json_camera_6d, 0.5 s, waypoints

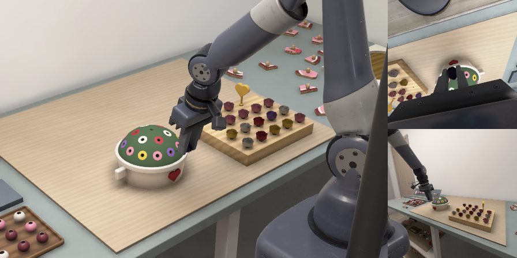R -15 38 1435, -21 75 63, -70 33 -63, 21. Base. Camera 881, 3 -87 -50
{"arm": {"position": [-0.015, 0.038, 1.435], "rotation": [0.679, 0.571, -0.460, -0.704, 0.331, -0.628], "gripper": 0.021}, "base": [0.000, 0.000, 0.000]}

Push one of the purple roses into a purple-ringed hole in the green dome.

{"arm": {"position": [-0.022, 0.040, 1.445], "rotation": [0.679, 0.572, -0.460, -0.704, 0.330, -0.629], "gripper": 0.015}, "base": [0.000, 0.000, 0.000]}
